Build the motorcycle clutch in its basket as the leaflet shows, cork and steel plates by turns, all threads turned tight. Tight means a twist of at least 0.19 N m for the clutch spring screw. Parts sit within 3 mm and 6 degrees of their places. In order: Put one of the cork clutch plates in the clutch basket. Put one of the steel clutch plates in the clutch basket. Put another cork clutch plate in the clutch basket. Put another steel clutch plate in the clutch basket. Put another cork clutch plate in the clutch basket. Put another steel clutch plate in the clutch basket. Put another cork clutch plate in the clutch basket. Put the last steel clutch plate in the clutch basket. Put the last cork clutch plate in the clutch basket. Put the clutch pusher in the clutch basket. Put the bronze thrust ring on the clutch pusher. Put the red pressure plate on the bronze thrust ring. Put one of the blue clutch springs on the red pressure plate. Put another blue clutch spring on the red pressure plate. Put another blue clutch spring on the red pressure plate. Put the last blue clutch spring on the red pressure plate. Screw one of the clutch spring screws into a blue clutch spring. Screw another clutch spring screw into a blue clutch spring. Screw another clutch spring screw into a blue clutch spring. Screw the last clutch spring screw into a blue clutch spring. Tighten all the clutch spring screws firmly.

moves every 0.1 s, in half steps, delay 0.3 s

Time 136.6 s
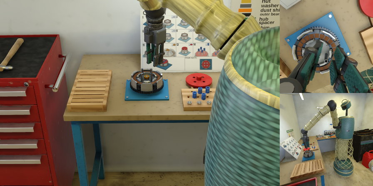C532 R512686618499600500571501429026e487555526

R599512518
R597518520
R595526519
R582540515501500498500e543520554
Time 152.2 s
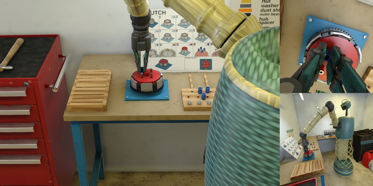C532 R495695621500600500600500499013e489557530

R501496498
R501474498e499488489
R506452496e503474480
R534454482e515462482
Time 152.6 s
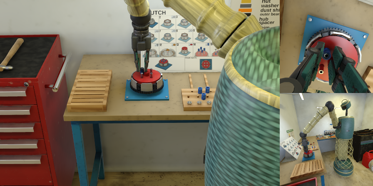C532 R495694621500600500600500499020e489557530

R564472466500500500505e527456490
R583488458e534454499
R591498454e539456504
R592504453e541460509
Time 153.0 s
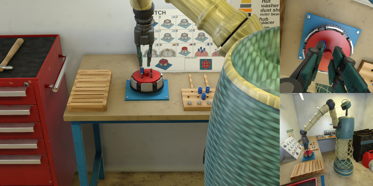C532 R500687618500600500600500499020e490552527

R592506451e544462513
R592506451e547464516
R592508453e552468520
R592510453e557470525
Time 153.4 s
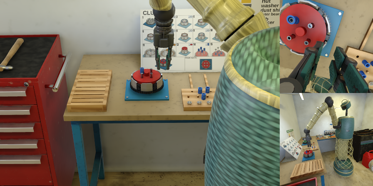C532 R520686609499600500600501499025e499542528

R592514453e562472529
R589520454e568478535
R585528454e572484543
R566544465e568500554
